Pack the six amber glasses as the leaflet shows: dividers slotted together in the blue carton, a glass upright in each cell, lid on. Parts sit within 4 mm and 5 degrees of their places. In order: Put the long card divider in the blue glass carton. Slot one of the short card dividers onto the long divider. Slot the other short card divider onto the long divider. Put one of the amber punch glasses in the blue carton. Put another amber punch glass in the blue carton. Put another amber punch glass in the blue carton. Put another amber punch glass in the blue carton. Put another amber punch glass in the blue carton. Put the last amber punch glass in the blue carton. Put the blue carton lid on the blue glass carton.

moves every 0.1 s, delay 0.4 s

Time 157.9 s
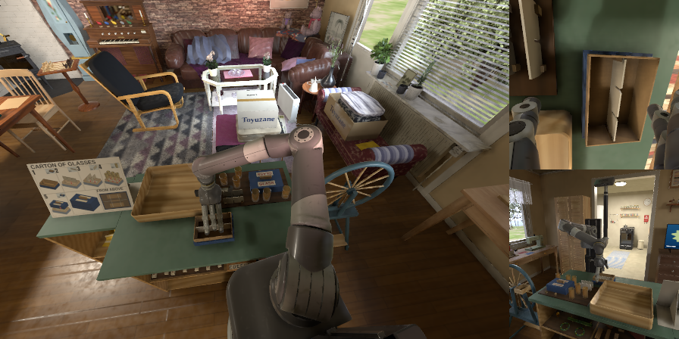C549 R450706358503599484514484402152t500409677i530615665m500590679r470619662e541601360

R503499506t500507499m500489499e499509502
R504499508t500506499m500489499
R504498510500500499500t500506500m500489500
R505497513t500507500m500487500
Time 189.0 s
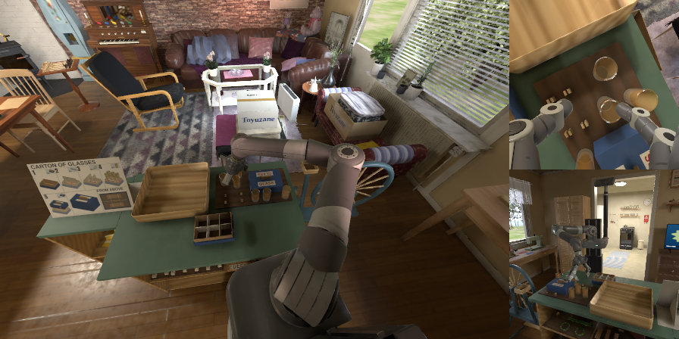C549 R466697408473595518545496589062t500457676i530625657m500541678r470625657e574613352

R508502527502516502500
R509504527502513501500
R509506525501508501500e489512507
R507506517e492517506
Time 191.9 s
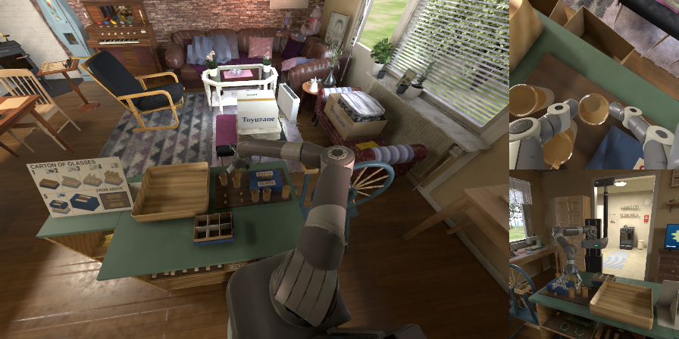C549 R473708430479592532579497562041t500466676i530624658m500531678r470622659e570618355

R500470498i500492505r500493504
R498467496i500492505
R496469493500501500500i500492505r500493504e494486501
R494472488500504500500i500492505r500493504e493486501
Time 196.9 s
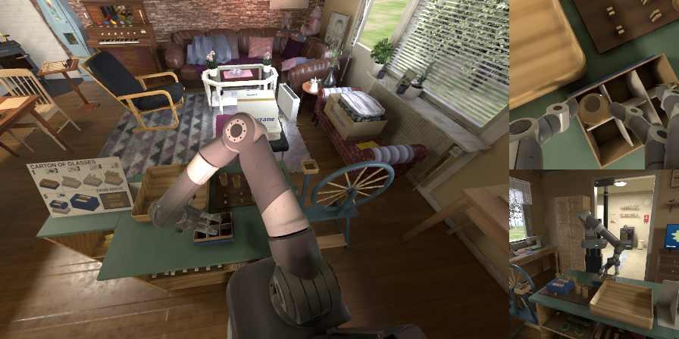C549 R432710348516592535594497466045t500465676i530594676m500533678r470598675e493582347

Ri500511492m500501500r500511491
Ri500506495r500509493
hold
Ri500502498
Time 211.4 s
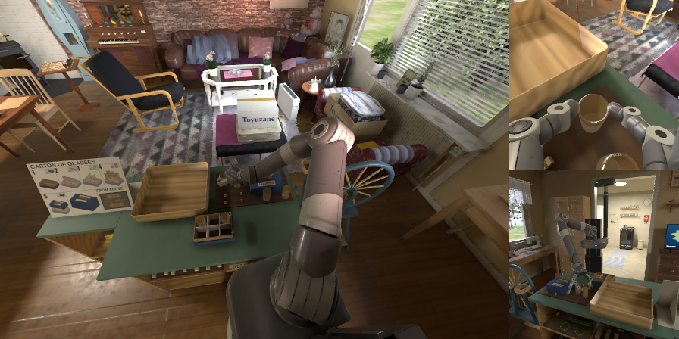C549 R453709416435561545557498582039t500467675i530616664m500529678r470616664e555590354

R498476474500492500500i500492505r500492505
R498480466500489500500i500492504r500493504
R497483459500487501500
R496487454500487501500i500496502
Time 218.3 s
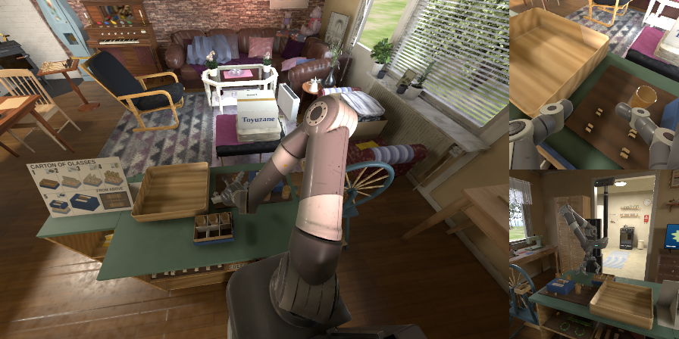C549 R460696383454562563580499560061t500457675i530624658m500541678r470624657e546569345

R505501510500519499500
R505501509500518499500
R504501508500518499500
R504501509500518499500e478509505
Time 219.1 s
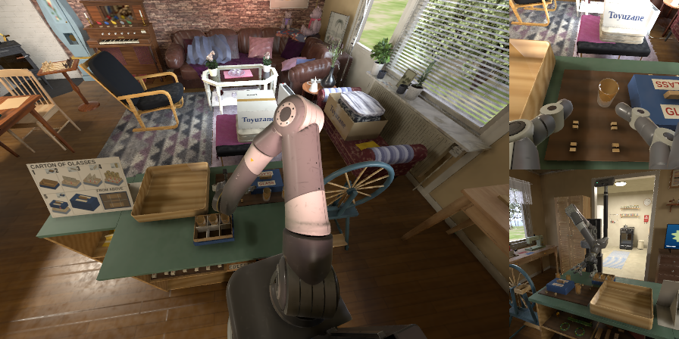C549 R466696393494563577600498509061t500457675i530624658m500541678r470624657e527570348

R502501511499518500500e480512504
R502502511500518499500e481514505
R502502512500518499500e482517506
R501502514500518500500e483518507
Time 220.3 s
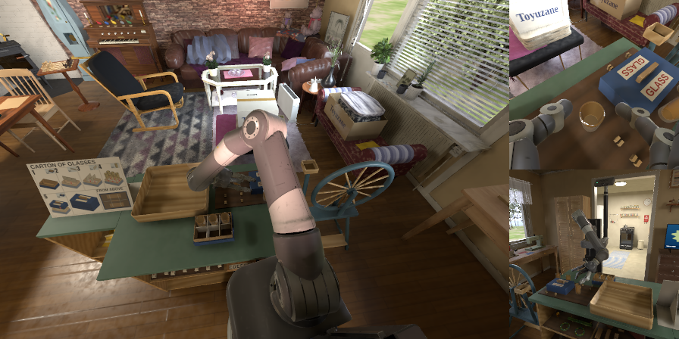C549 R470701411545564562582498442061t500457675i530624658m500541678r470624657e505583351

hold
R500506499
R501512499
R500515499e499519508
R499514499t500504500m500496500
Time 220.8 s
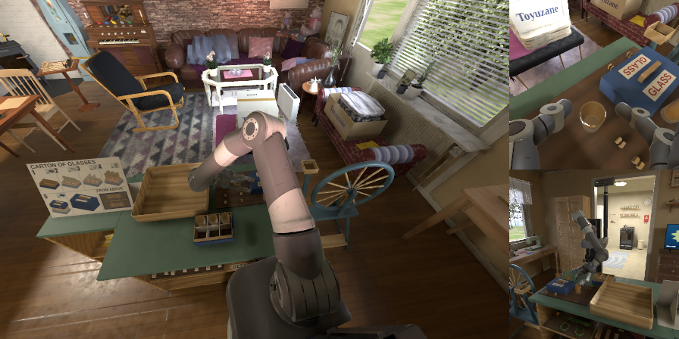C549 R470701411545564562582498443061t500457675i530624658m500541678r470624657e505583352

R500512499t500502500r500499501
R500508498t500505500i500498502m500491499r500495504
R500504498t500501500i500501499m500499500r500501500
Rt500505500i500499500m500494499r500499501
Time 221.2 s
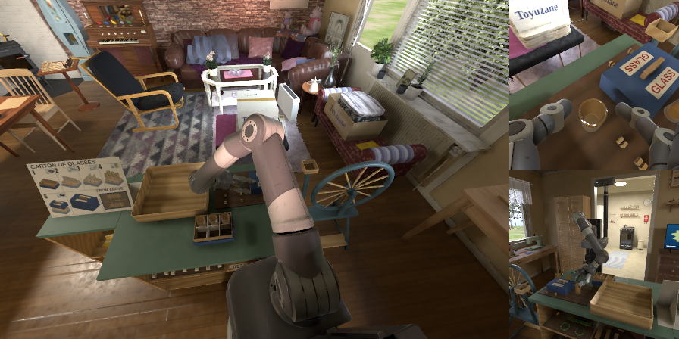C549 R470706411545564562582498443061t500457675i530624658m500541678r470624657e505587353

Rt500501500i500502498m500502500r500503498
Rt500503500m500497500
Rt500504501m500496501
Rt500504500m500496500
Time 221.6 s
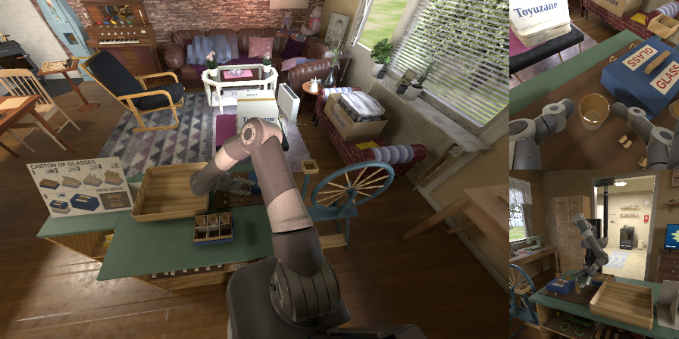C549 R470709411545564562582498443052t500460675i530623659m500535678r470622659e504589354

Rt500505500m500496500
Rt500505500m500495500
Rt500501500m500500501
Rt500503499i500502498m500495499r500499501
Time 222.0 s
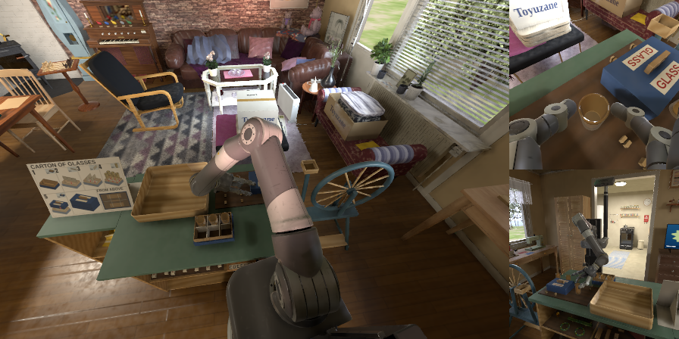C549 R470709411545564562582498443047t500463676i530622660m500533678r470625657e504589354

Rt500506498i500498502m500488496r500495504
R500500499t500509497i500494505m500484495r500491507
R500495499i500492507m500486496
R500489498t500510498i500492506m500485496r500492506
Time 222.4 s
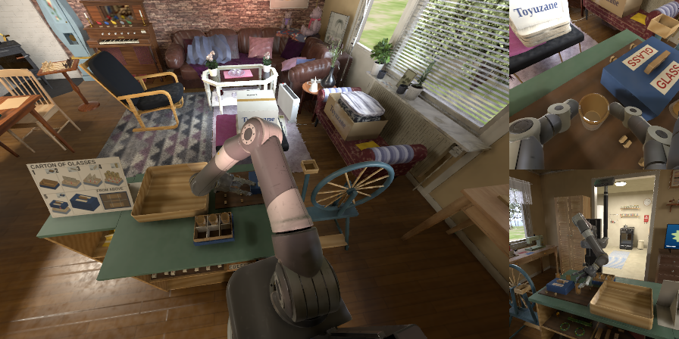C549 R470709411545564562582498443042t500466676i530622659m500531679r470625657e504589354

R500481495i500493505r500492506
R500475492i500494504r500492505e505488496
R498473485i500495503r500492505e504485494
R498476477500500500500i500496503r500492505e500483491
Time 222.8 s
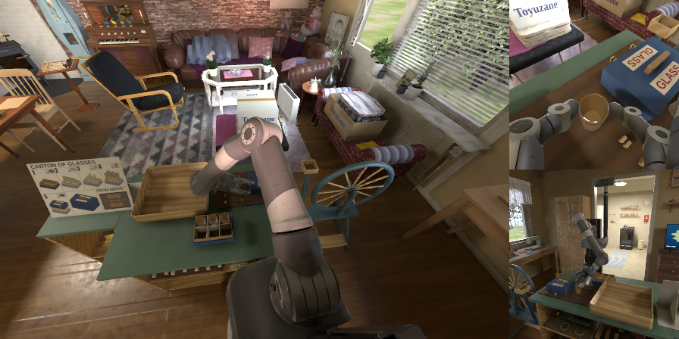C549 R470709411545564562582498443039t500467675i530616664m500530678r470617663e504589354

R496479468i500496502r500492505e496483490
R495482461r500492504e493485489
R495486457500499499500i500499500r500494503e489486488
R495489453i500497501r500496502e487488487
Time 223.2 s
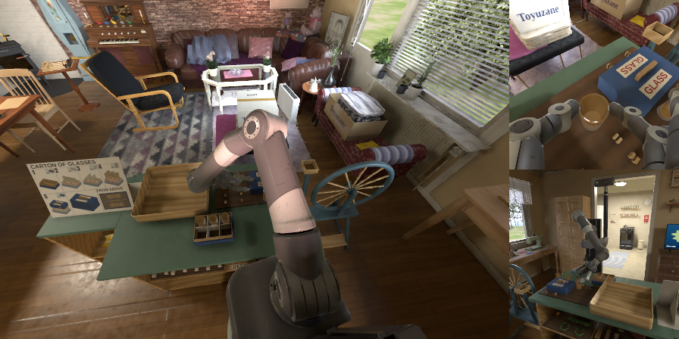C549 R470698408545565562582498443039t500468676i530608670m500530678r470608669e506580351

R494492450i500495502r500496502e485490488
R494494450500500500500e483492488
R494495451i500494503e482493488
R494496450500500499500e481495487
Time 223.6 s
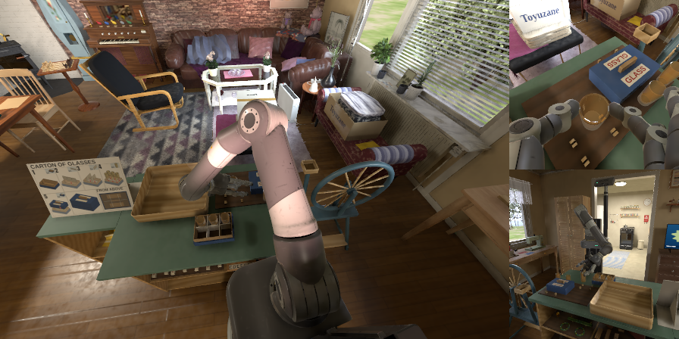C549 R468689389543564563583498445039t500468676i530604672m500530678r470598675e503568342

R494497450e479496486
R493497450500500499500e480497487
R494498452e480499488
R495501456499500500500e481501489
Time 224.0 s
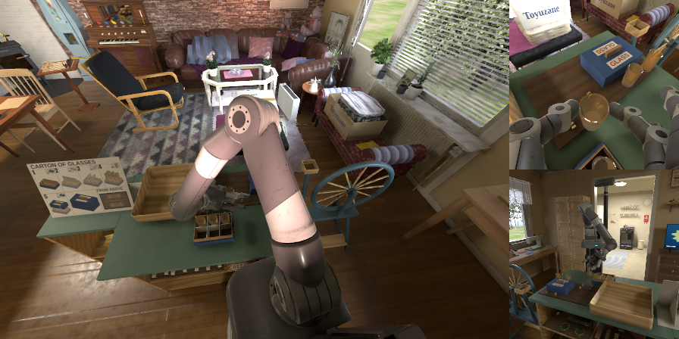C549 R466687370542564564584499445039t500468676i530598675m500530678r470595676e497563336

R495503465e484504493
R497505474500500499500e486507497
R498508485
R499509494
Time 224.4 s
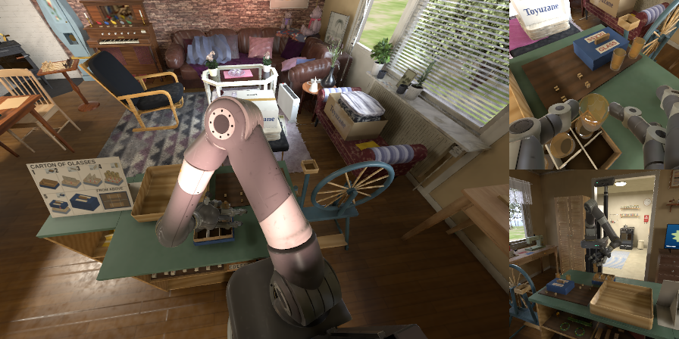C549 R464685349542564564584498446039t500468676i530595676m500530678r470595677e488560328

R500506498
hold
hold
R500505498
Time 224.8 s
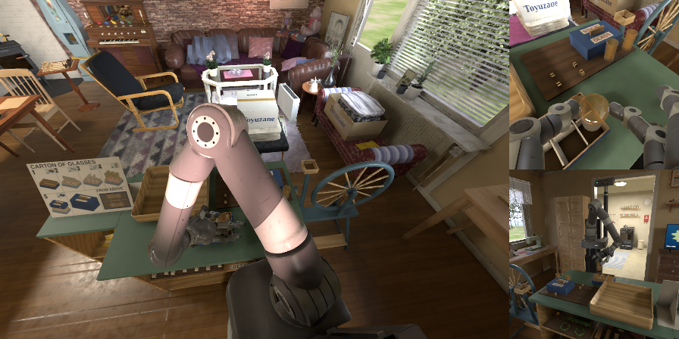C549 R463687338542564564585498447039t500468676i530595676m500530678r470595677e480562324

R499512498
R499519498
R500524498501500501500e490523513
R500525498e491525514
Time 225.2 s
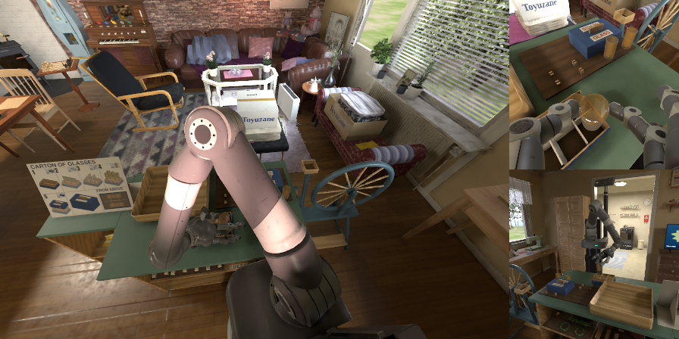C549 R463688337542564564584498446039t500468676i530595676m500530678r470595677e480562324

R500525499e491525513
R500525499e492524512
R500523498e494522510
R500517498
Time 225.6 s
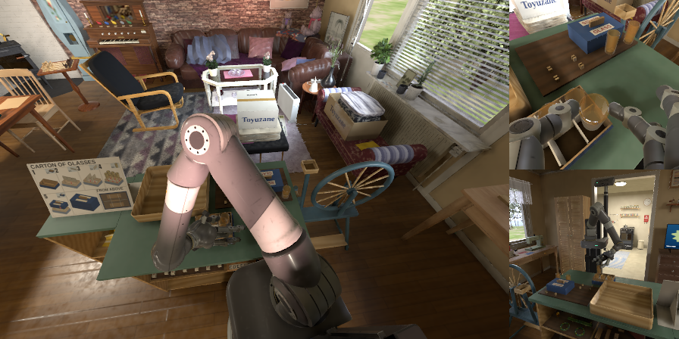C549 R463696337542564564584498446039t500468676i530595676m500530678r470595677e475569326

R500511498
R501508499
R500506499
R500503499
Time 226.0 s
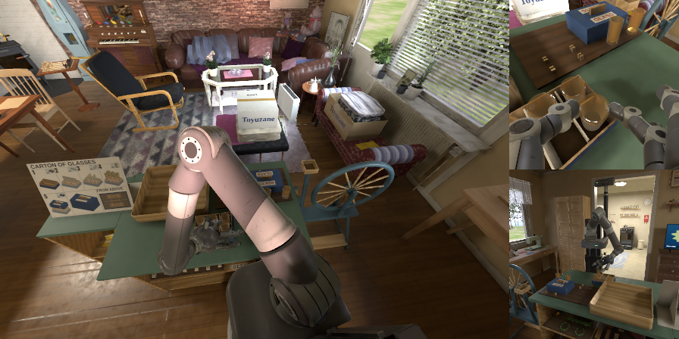C549 R463707337542564565584499446039t500468676i530595676m500530678r470595677e470579329

Rt500507498m500488497
Rt500502499m500496499
Rt500499500m500501500
Rt500498500m500502500
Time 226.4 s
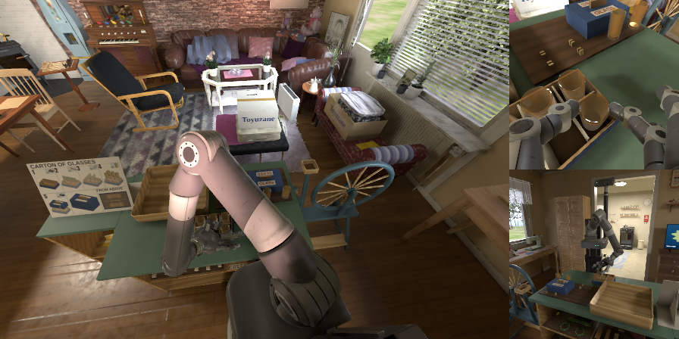C549 R463710337542564565584499446039t500468676i530595676m500530678r470595677e468582329

Rt500497500m500503500
Rt500496500m500504500
Rt500494500i500514492m500506500r500515492
Ri500517491r500520488
Ri500517490r500520487
Ri500516489r500516489
Ri500512490r500511492
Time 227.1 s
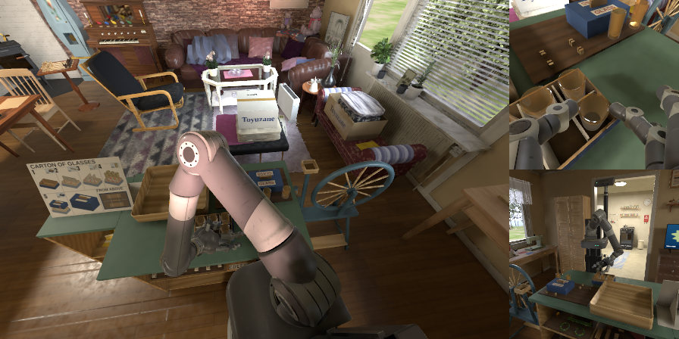C549 R463710337542564564584499446046t500464676i530595676m500534678r470595677e468582330

Ri500509492r500507495
Ri500504496
Rr500501499
Ri500505496r500502498
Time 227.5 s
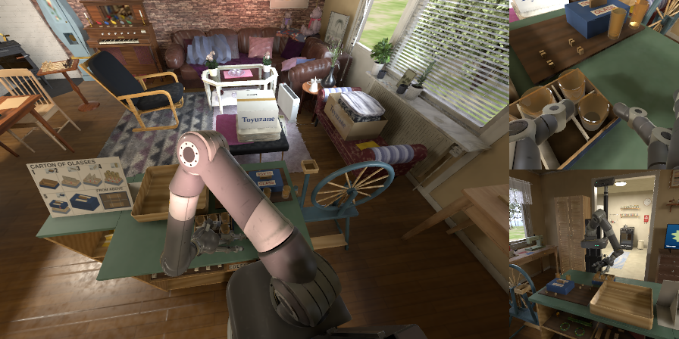C549 R463710337542564564584499446055t500460676i530618663m500538678r470620661e468582330

R501497499i500505496
R501491499i500505496
R502484501t500496500i500502498m500503500r500503497e513488504
R505479504e519483506
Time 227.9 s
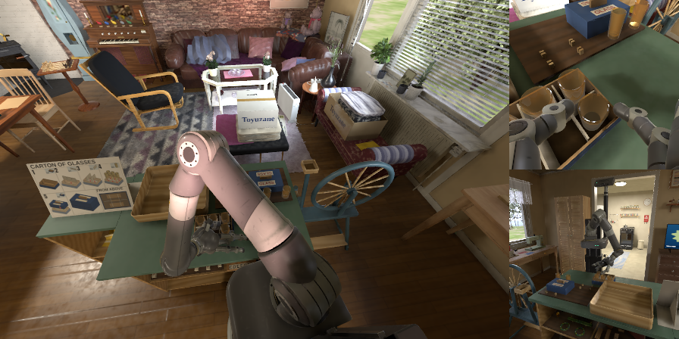C549 R463710337542564564584499446055t500460676i530620661m500538678r470623659e468582330

R512478511500499500500t500497500m500503500e526481508
R520482518e531482511
R528487526500498499500e536485514
R533491531500497499500e541488517
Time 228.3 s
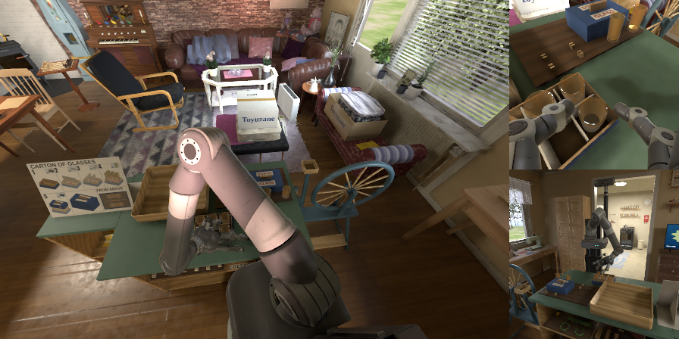C549 R463706338542564564584499446056t500459676i530624657m500539678r470623659e470578329

R535494534500497500500e544491518
R537497534500498500500e545493518
R537499534500498500500e545496516
R537500535501497500500e545497514
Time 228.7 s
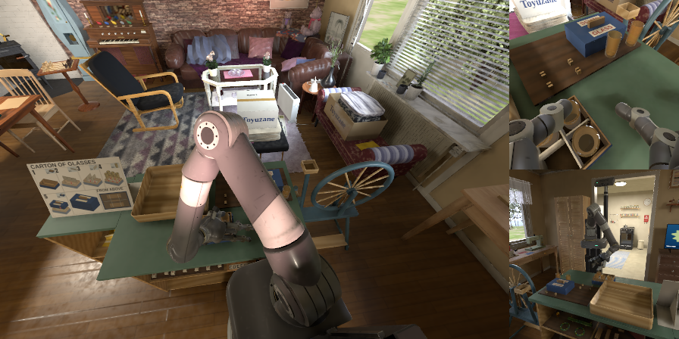C549 R471698346541564565586498448062t500457676i530625657m500541678r470622659e483569332

R537501534501497500500e546499512
R536501534500497500500e546500509
R536502534500497500500e544500507
R535503533e541502506
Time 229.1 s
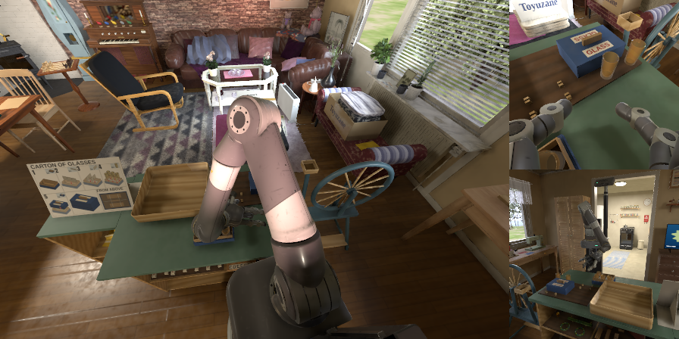C549 R487696362538564566587498452062t500456676i530625657m500541678r470622659e501564339

R530506528500498501500e534506506
R523508521e524508506
R514508513e513511507
R506509505e506513509
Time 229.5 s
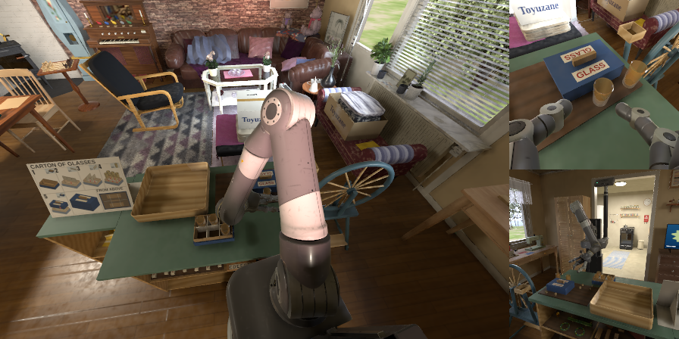C549 R503696379536564568590497456062t500456676i530625657m500541678r470622659e520562342

R501508500
hold
hold
hold
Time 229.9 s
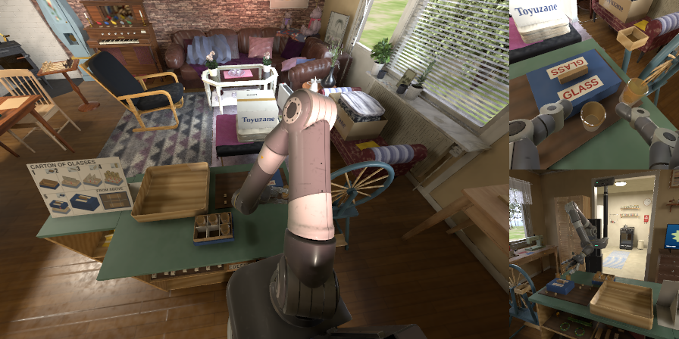C549 R514700390534565568590498457062t500456676i530625657m500541678r470622659e532565344

hold
R500506499
R500512498
R500515498
R499515499t500504500m500496500r500502498
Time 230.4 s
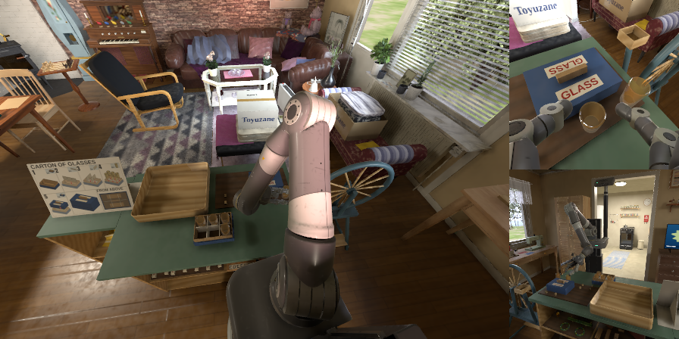C549 R514701390534565568590498457062t500456676i530625657m500541678r470622659e532566345

R499513498t500502500i500499501
R500509498t500506500i500495504m500491499r500499500
Rt500501500i500500499m500499500r500503497
R500501499t500505499i500499501m500494499r500503498
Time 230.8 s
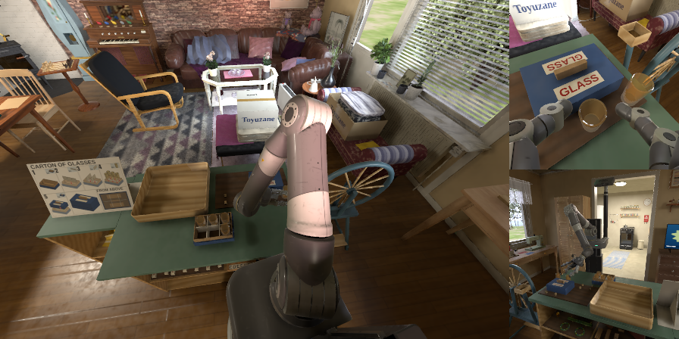C549 R514706390534565568590498457062t500456676i530625657m500541678r470622659e531570348

Rt500504500i500503497m500497500r500506495
Rt500504500i500502499m500496500
Rt500504501m500496501
Rt500504501
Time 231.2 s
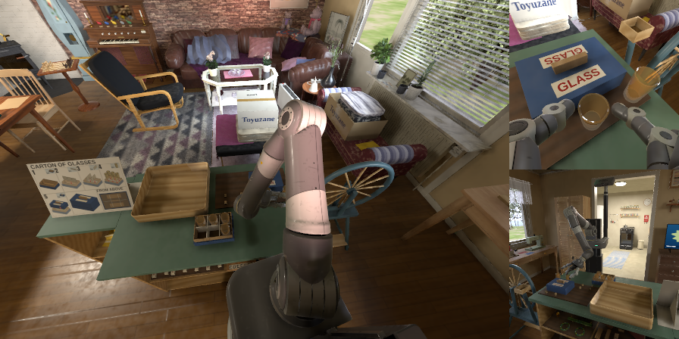C549 R514709389534565568590498457052t500460676i530621659m500535678r470619662e530574350

Rt500505500m500496500
Rt500501500m500499500
Rt500504499i500498501m500493498r500499501
Rt500507498i500495505m500487496r500495504
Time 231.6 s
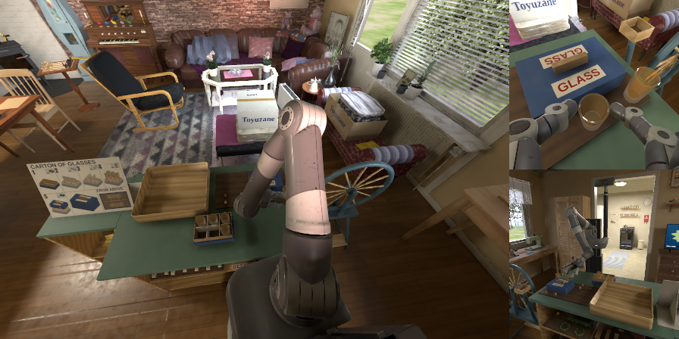C549 R514709390534565568590498457044t500464676i530625656m500532678r470624657e530574350

R500500499t500510497i500493506m500484495r500491507
R500495499i500492506r500492506e503500499
R500489498t500510497i500492506r500492506e504494496
R499482496i500492506m500485496r500492505e501488491
